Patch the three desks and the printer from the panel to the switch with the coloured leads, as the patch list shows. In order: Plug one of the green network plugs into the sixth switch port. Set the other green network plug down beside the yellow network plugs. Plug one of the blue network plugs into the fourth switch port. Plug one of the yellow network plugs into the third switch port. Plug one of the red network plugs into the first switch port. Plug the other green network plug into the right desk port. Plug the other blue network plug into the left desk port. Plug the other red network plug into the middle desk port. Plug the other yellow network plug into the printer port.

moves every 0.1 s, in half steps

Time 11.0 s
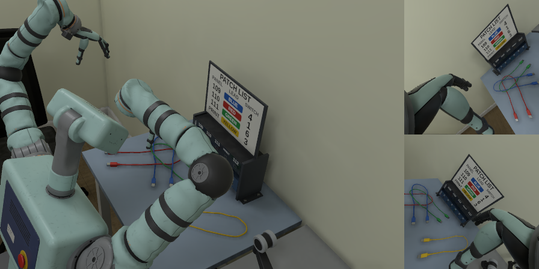C537 R492674473500600500579500561081t513490603i518589604m503590605e519637399 L429653545500600500421500439080t513510603i518411604m503410605e363664532

R501498496 L499496496
R499492496 L497492495
R497482495e493482495 L497482493e493482493
R495470495502500498500e486464489 L495470493502500498500e486464488
R495458493e484452485 L493458491e479450482
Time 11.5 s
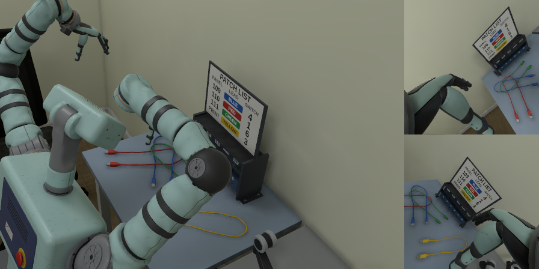C537 R491669473501600500579499561081t513490603i518589604m503590605e517633398 L429648545500600501421501439080t513510603i518411604m503410605e361660530

R495450493e484450487 L493450491e479438478
R499444494e482446487 L497444495e481428470
R501448496e484450489 L500448498e482432473
R502456498e487454492 L500454498e484438477
R502460498e489456494 L500458498e483442479
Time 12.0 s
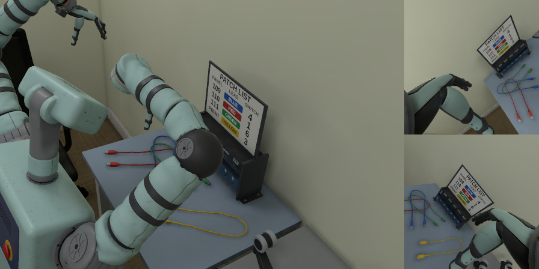C537 R491657472501600500579499561081t513490603i518589604m503590605e512619394 L428636544500600500421500439080t513510603i518411604m503410605e356642523

R500458498e487454492 L500456498e486440477
R500456498e487456494 L501456496e487440478
R499456496e489458494 L499456496e488440476
R501460496e491460494 L499460496e489442478
R502460498e490460496 L501458496e491442480
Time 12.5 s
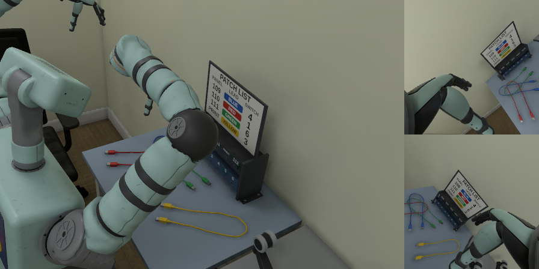C537 R491645472501600500579499561081t513490603i518589604m503590605e509606391 L428623544500600501421501439080t513510603i518411604m503410605e352625516

R500460498e490458496 L502458498e493442481
R500460498e490458496 L500460498e493442481
R500458498e490458496 L500460498e493442481
R503458496e490458496 L500456498e497440479
R503460496500500500500e490460496 L502458498e497442481
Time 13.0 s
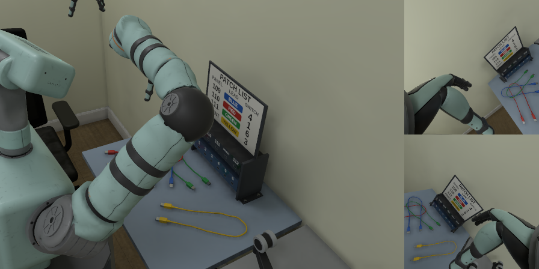C537 R491634472501600500579499561081t513490603i518589604m503590605e506594390 L428612545500600501421501439080t513510603i518411604m503410605e350608510

R502462498e490460498 L503462496500500500500e499444484
R502466498e492460499 L502464498e498446486
R500474498e496464499 L502472498e495454491
R500484498500500502500e498478500 L500484498500500500500e497470493
L500494498
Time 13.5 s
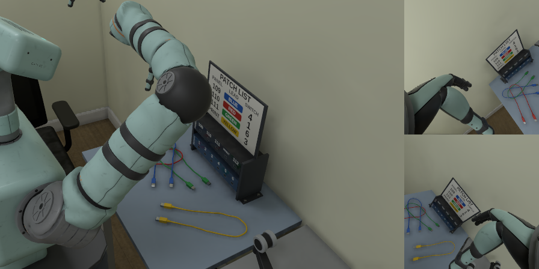C537 R492628473500600500579500561081t513490603i518589604m503590605e504585389 L429606545500600500421500439080t513510603i518411604m503410605e349595507

R502498498
hold
hold
R497494493
B500500498
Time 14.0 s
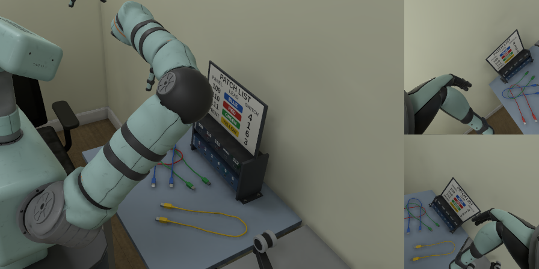C537 R492628473500600500579500561081t513490603i518589604m503590605e504585389 L429606545500600500421500439080t513510603i518411604m503410605e350595507

B500501490
B500503478
B500505466
B500506455
B500507445
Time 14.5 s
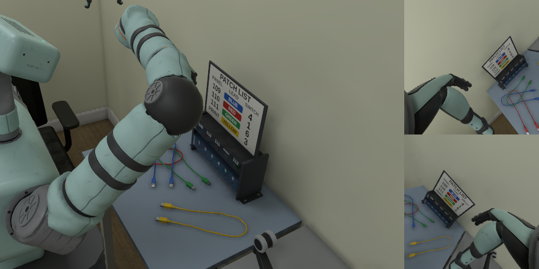C537 R497628465500600500586500551081t513490603i518589604m503590605e500585382 L444606544500600500414500449080t513510603i518411604m503410605e358595514

B500508437
B500509431
B500509427
B500509424
B501510424
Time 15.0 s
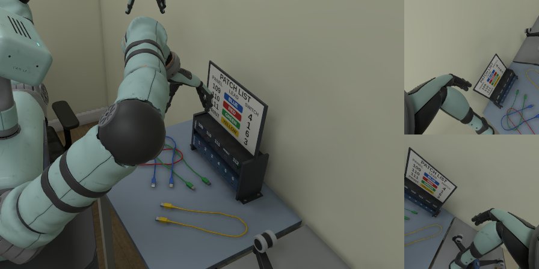C537 R506628443500600500596500526081t513490603i518589604m503590605e487585363 L476606534500600500403500474080t513510603i518411604m503410605e385595528

B501510426
B500509430
B500508435
B500507443
B500506453
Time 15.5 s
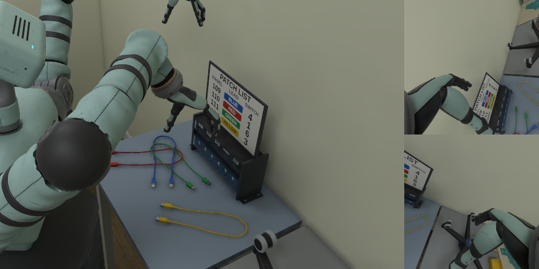C537 R509628425500600500600500504081t513490603i518589604m503590605e470585350 L500606520500600500400500496080t513510603i518411604m503410605e413595535

B500504463
B500503475
B500502487
hold
hold
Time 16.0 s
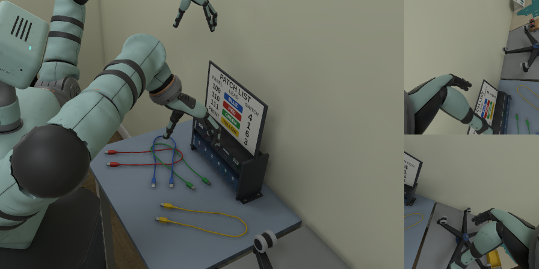C537 R509628418500600500600500495081t513490603i518589604m503590605e464585346 L508606514500600500400500505080t513510603i518411604m503410605e422595536

hold
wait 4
Li501500500
Lm501500500
Li502500500m502500500
hold
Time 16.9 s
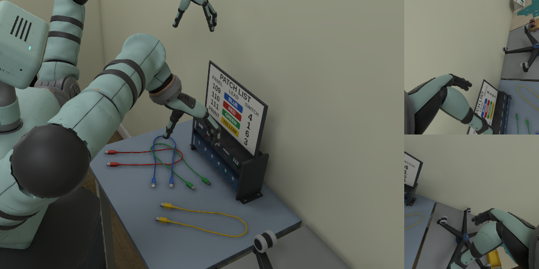C537 R509628418500600500600500496081t513490603i518589604m503590605e464585346 L508606514500600500400500505080t513510603i520411604m505410605e422595536

hold
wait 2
L496500497500502500500i500501500
L498518498502508500500t500494501i500509501m500506500
L498542498502518498500t500489501i500514501m500512500
L500570500504530499500t500488501i500514501m500512500
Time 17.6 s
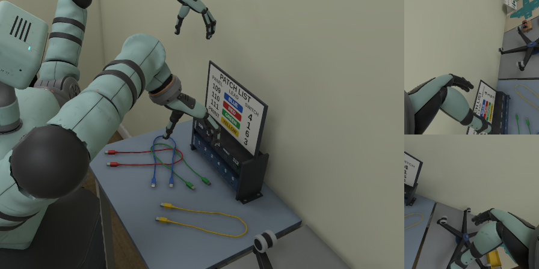C537 R509628418500600500600500496081t513490603i518589604m503590605e464585347 L508613514501600502401501515070t513503605i520422605m505419605e423599540

L502588500506538499500t500488500i500512500m500512500
L502596500506540499500t500489500i500511500m500512500
L500598498504542499500t500488500i500511500m500512500
L499598496504542499500t500488500i500504500m500512500e544630540
L501598496507542497500t500491500i500505500m500505500e531616523
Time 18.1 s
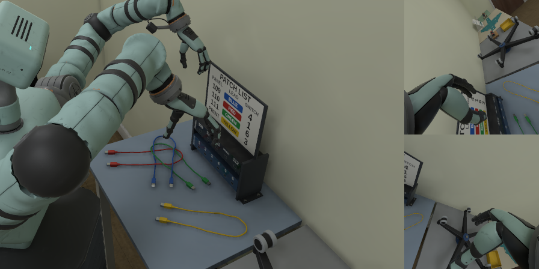C537 R509628418500600500600500496081t513490603i518589604m503590605e464585346 L509641514504600506414501551037t513486605i520436606m505436605e432630554

L499596496507542497500t500497500m500505500e520608513
L498596498507542497500i500501500m500501500e515606505
L500598498505540497500t500494499i500504499m500505499e513604496
L500596498505540497500t500498500i500501500m500501500e510598489
L500596500505540497500t500495499i500504499m500503499
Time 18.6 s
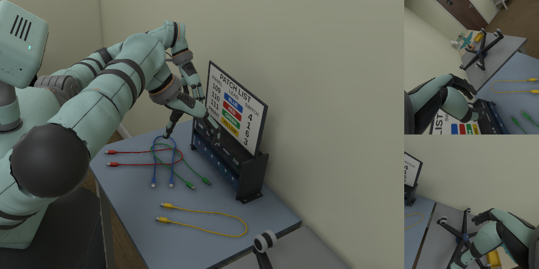C537 R509628418500600500600500496081t513490603i518589604m503590605e464585346 L510669514511599508441500580028t513481604i520440605m505440605e436660555

L500598500505542497500t500501500i500499500m500499500
L500596498503542494500
L500596498503540494500e501580470
L500598500503540494500e504576466
L502596500503542494500e504566466
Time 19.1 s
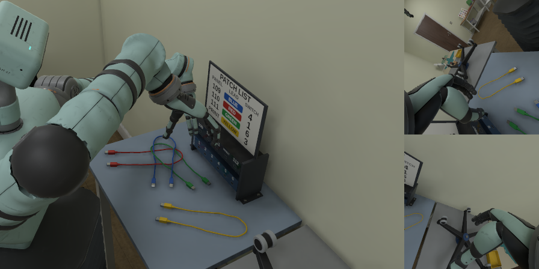C537 R509628418500600500600500496081t513490603i518589604m503590605e464585346 L511697515518598504476501597029t513481604i520439605m505440605e436682548

L502596500503542494500e504558464
L500596500503540494500e506552463
L500596500501540494500
L502596500501540492500
L502596500501540492500
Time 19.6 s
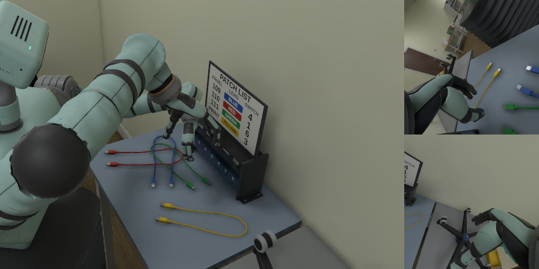C537 R509628418500600500600500496081t513490603i518589604m503590605e464585346 L513725515524597495515501599029t513482604i520439605m505439605e438696538

L500592500501540494500e523534461
L500584500501540496500e529528462
L500576498501536496500
L500552500502524498500
L498528500502514498500
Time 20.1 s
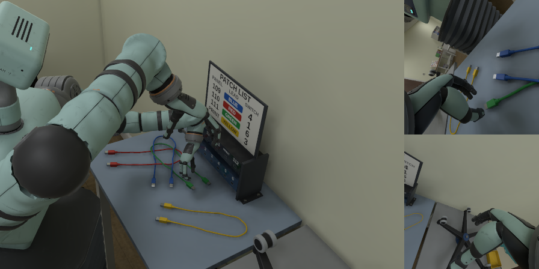C537 R509628418500600500600500496081t513490603i518589604m503590605e464585346 L513745515524596487545501589029t513482604i520439605m505439605e444703529

L496510497502508498500
hold
hold
hold
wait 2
L498494500
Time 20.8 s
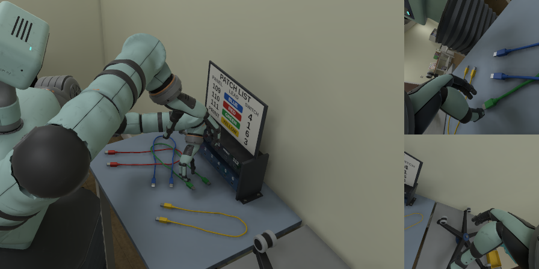C537 R509628418500600500600500496081t513490603i518589604m503590605e464585346 L513746515525596487547500588029t513482604i520439605m505439605e445703528

L498492498
hold
hold
hold
L498508500
L498522500
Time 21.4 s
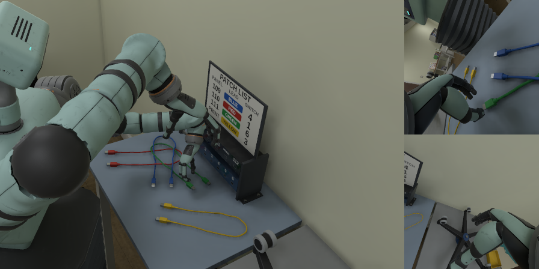C537 R509628418500600500600500496081t513490603i518589604m503590605e464585346 L513747515525596487547500588029t513482604i520439605m505439605e445703528

L498534498
L498538498
L498532498500498500500
L496522497
L496510497502500500500
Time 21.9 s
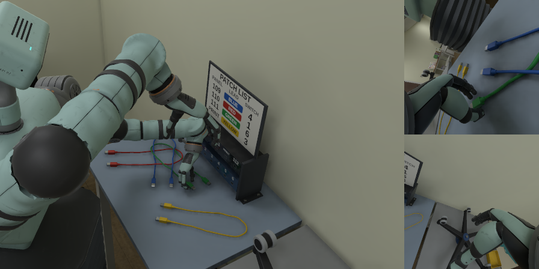C537 R509628418500600500600500496081t513490603i518589604m503590605e464585346 L513756515524596487546501589029t513482604i520439605m505439605e446706524

hold
hold
hold
Lt500498500i500502500m500502500
Lt500496500i500504500m500504500
Lt500496500
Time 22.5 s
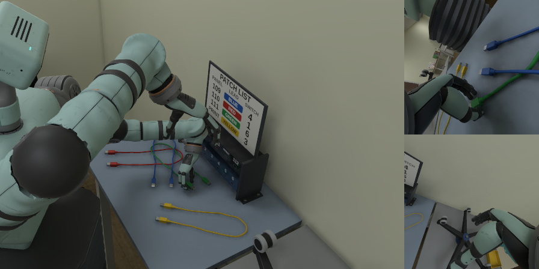C537 R509628418500600500600500496081t513490603i518589604m503590605e464585347 L513756515524596487546500589025t513479604i520441605m505442605e446706524

Lt500496500i500504500m500504500
Lt500497500i500504500m500504500
Lt500497500i500504500m500504500
Lt500497500i500504500m500504500
Lt500497500i500504500m500504500
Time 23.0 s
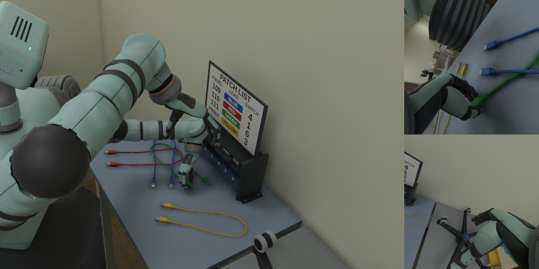C537 R509628418500600500600500496081t513490603i518589604m503590605e464585347 L513756515524596487546500589016t513475604i519446605m505447605e446706524

Lt500501500i500504500m500499500
Li501505500
Li500505500
Li500505500
Li500505500
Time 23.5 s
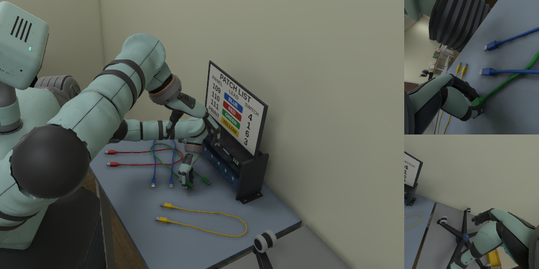C537 R509628418500600500600500496081t513490603i518589604m503590605e464585347 L513756515524596487546500589016t513477604i520451606m505446605e446706524

Li500506500
Lt500495499i500502499m500502499
Lt501487496i499504497m500505498
Lt502480494i498507496m500508497
Li498509496
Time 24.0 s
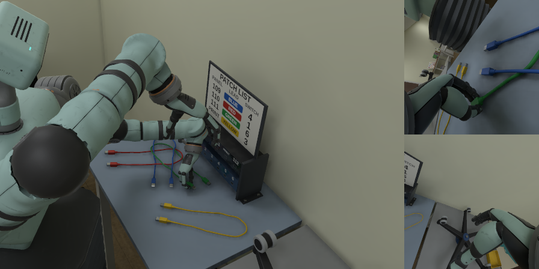C537 R509628418500600500600500496081t513490603i518589604m503590605e464585347 L513756515524596487546500589011t513474604i520452605m506448604e446706524

L498494498i498510496m499507497
L498480498
L503462496500498500500t501490497i498508497m499504498
L510442489500488500500m500504499e498492510
L522432479500476500500
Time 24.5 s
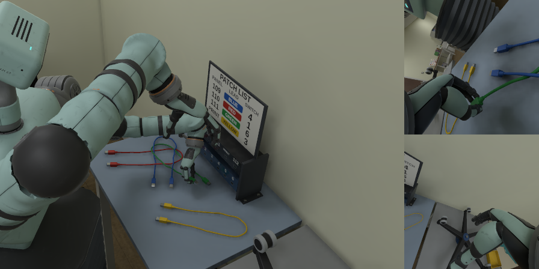C537 R509628418500600500600500496081t513490603i518589604m503590605e464585346 L515747514525596489540500591011t513474604i520452605m505448604e445705526

L529448472500464500500t502488496
L535472469498452500500t502486496i498509497m500506498
L535486469498446500500t502484495i498510496m500507497
L534492469500446500500i498511496
L531496471500444498500e490528462
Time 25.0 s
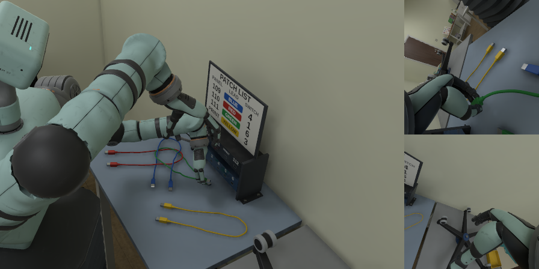C537 R509628418500600500600500496081t513490603i518589604m503590605e464585346 L525742506526596501495500600010t513474604i520453605m506448604e444708522

L529498472500444498500e491530456
L531498473500444500500
L535498473500444500500
L538502476500446498500
L541504483500452498500
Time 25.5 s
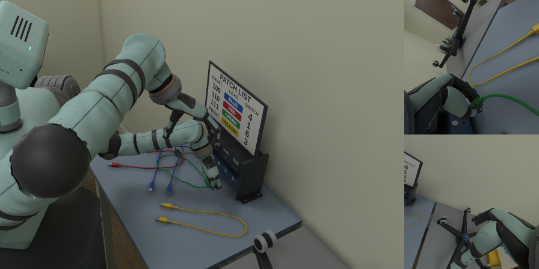C537 R509628418500600500600500496081t513490603i518589604m503590605e464585347 L534743500522597514446500584010t512474604i520453605m506449604e443714511

L541506499500470498500
L536510514502488500500t503483494
L526506514502496500500
L515500509
hold
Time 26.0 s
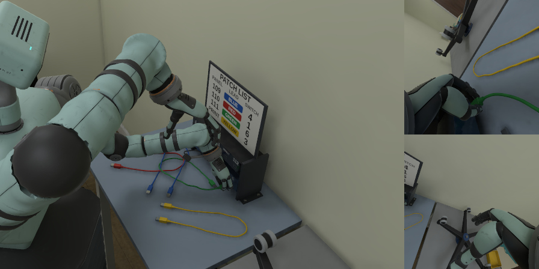C537 R509628418500600500600500496081t513490603i518589604m503590605e464585347 L542745503520597516438500579010t513474604i520453605m506448604e450713509

Lt502489496i498507497m499504498
L498496500500500498500
hold
Lt503488497m500503499
hold
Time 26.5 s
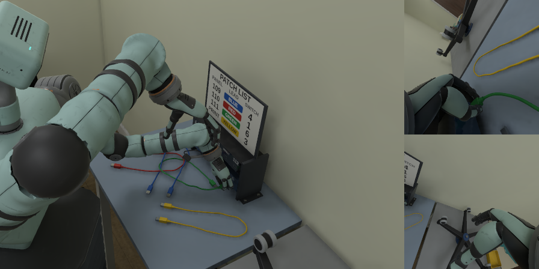C537 R509628418500600500600500496081t513490603i518589604m503590605e464585347 L542745503521596516438500579011t513475604i519453605m505449604e449713509

hold
hold
L496496497
hold
hold
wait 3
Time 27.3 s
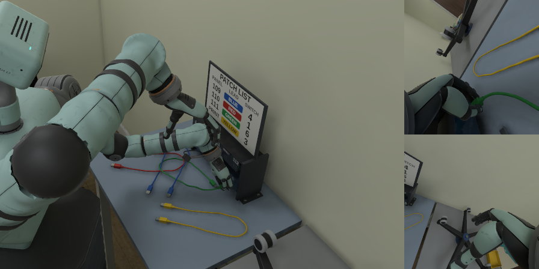C537 R509628418500600500600500496081t513490603i518589604m503590605e464585347 L542745503521596516438500579011t513474604i520452605m505448604e449713509

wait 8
Lt501488497
hold
L500496498500498500500e506500491
L502496498500492500500
L506498501498488502500
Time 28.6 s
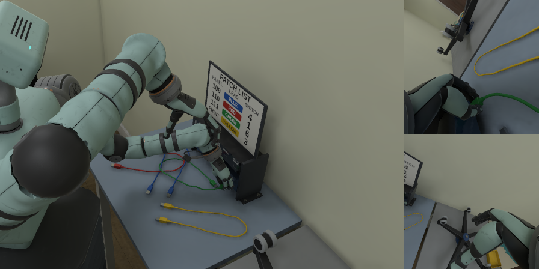C537 R509628418500600500600500496081t513490603i518589604m503590605e464585347 L543745503520596517435500576011t512474604i520453605m505448604e450713507

L508498503498488502500
L510496504500492500500
L510496504
L509496506500498500500
L507496505t502487496m500504499
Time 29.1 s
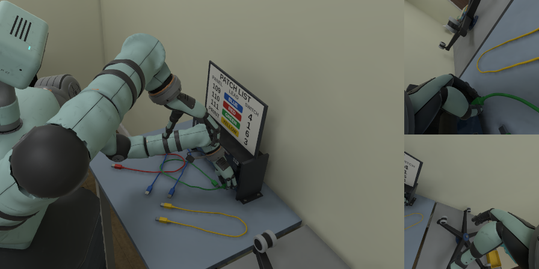C537 R508628418500600500600500496081t513490603i518589604m503590605e464585347 L545745504518597517432500573012t514475605i520453605m505448604e452712507

L507496505t501484494m500505498
L508496503t501482494i499508497m499506498
Lt500482493
Li498509497
hold
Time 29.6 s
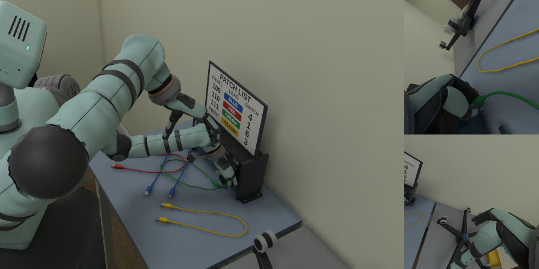C537 R508628418500600500600500496081t513490603i518589604m503590605e464585347 L546745504518597517432500573011t515475604i520453605m505449604e453712507

L503498505500500498500
hold
hold
hold
L500496502t498482494
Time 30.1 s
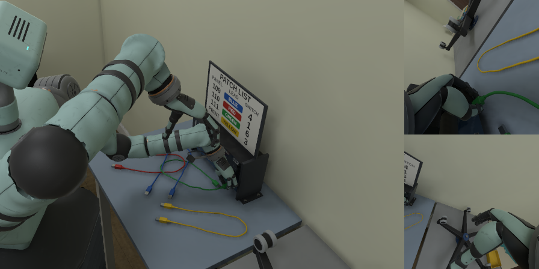C537 R508628418500600500600500496081t513490603i518589604m503590605e464585347 L546745504519597517432501573011t515474604i520453605m505449604e452712507

L496496499
L492498497
L487498494
L485496491t500486496i499508497
L487494492t500489497i499506498m500505498
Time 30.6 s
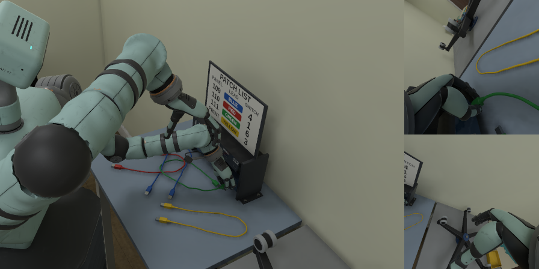C537 R509628418500600500600500496081t513490603i518589604m503590605e464585347 L543745503519597517432501573011t512474604i520453605m505448605e450713507

hold
hold
L498498498
hold
hold
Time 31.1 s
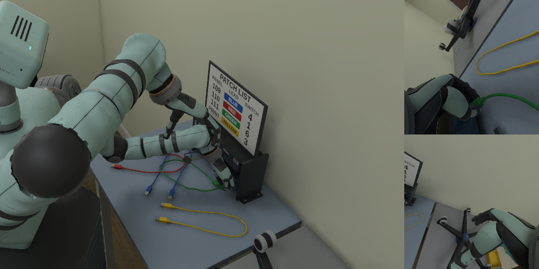C537 R509628418500600500600500496081t513490603i518589604m503590605e464585347 L543745503519597517432501573012t512475604i520453606m505448605e449713507

hold
hold
L496496497
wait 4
Lt502488496
hold
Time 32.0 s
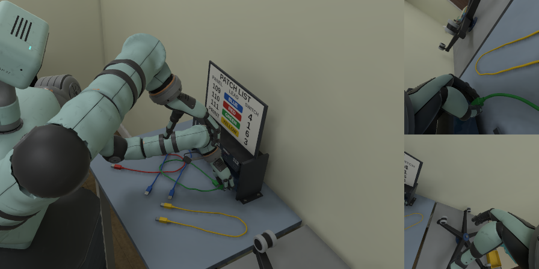C537 R509628418500600500600500496081t513490603i518589604m503590605e464585347 L543745503519597517432501573011t512475604i520453606m505448605e449713507

hold
hold
hold
hold
hold
hold
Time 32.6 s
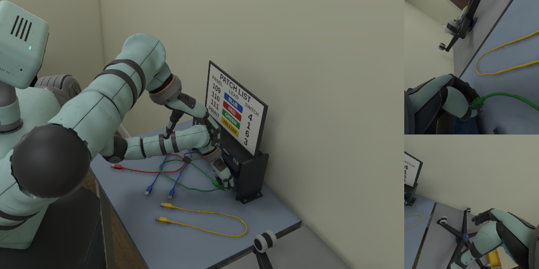C537 R509628418500600500600500496081t513490603i518589604m503590605e464585347 L543745503519597517432501573011t513474604i520453606m505448605e449713507

hold
hold
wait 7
L500494500498492498500
L504494503494486497500
L505494505496488497500
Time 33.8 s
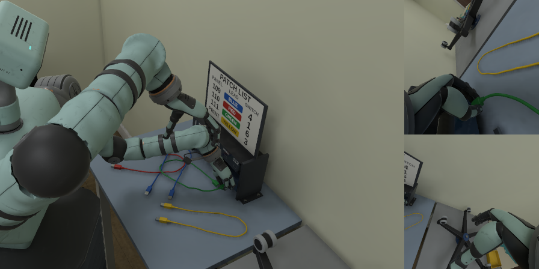C537 R509628418500600500600500496081t513490603i518589604m503590605e464585347 L543745503519597516428503569011t513474604i520453606m505448605e449714506

L507494505498492498500
L509496506
L509496506
L507496505i499507497m500506497
L506496503t501489497
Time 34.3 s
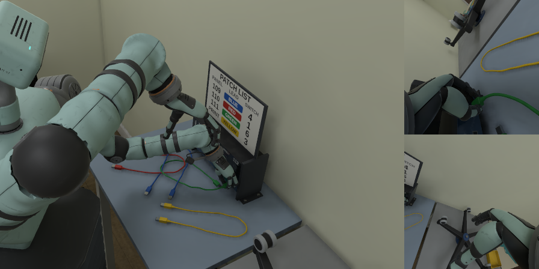C537 R509628418500600500600500496081t513490603i518589604m503590605e464585347 L546745505520597516426504567011t513475604i520453606m505448605e450713506

Lt500487496
L502496502t500484495i498508497m500506497
Lt500482494m500507496
Li498509497m500507497
Lt501479492i498511495m499509496
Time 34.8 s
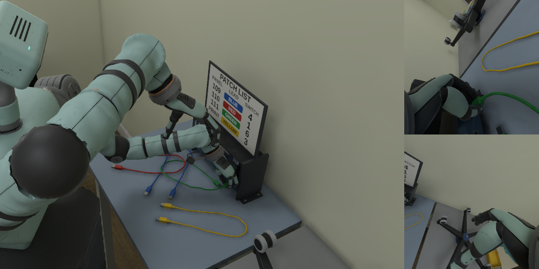C537 R509628418500600500600500496081t513490603i518589604m503590605e464585347 L546745505520597516426504567011t514474604i520453605m506449604e451713506

Lt502468485i496517492m499514493
Lt503466483i496518491m499515492
Lt503465482i495518491m498516492
hold
L502496502i497519491
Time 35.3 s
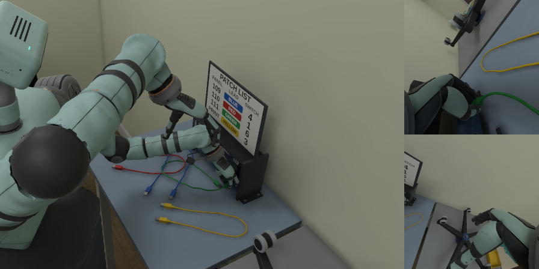C537 R509628418500600500600500496081t513490603i518589604m503590605e464585347 L546745504520597516426504567009t511474604i518453605m501450604e451713506

L503496509t506465482m503516491
L504496513
L506496515
L507496517t506464481m503514493
L509496520
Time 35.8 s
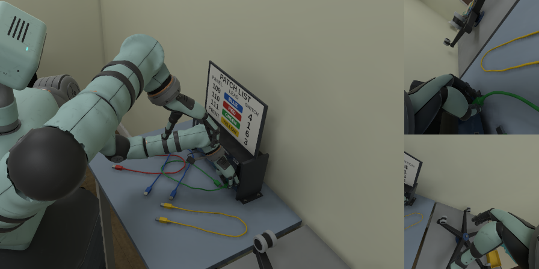C537 R508627417500600500600500496081t513490603i518589604m503590605e464585346 L547744505520597516427504568009t512474604i520454605m503450604e452712507

L509498520
L509500518
L509502518
hold
L509500518
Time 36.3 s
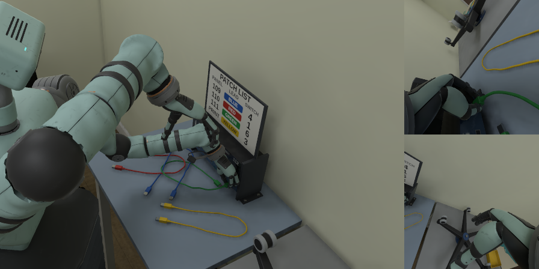C537 R508627417500600501600500496081t513490603i518589604m503590605e464585347 L547744506520597515426504567009t513473604i520453605m506449604e452712507

hold
L507502517
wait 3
L505498509t503473488i496515493m499512494
L499496504t501490497i499505498m500504498
L499496504t500501500i501500500m500499500
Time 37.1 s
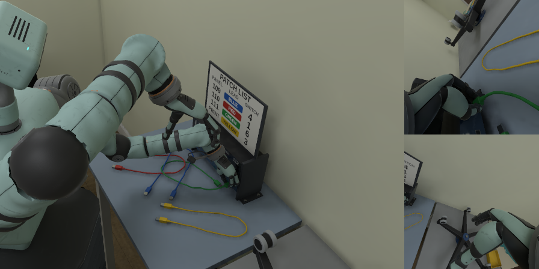C537 R509628418500600500600500496081t513490603i518589604m503590605e464585347 L547744506520597516426504567011t513474604i519452606m506448604e452712507

L499496504500500500500t500501500i502499500m500499500
L498496502502508500500t500501500i500499500m500498500
L494498499504518499500t500502500i500498500m499498500
L492498497504524499500t500503500i500498500m499497500e505496505
L490498496504526501500
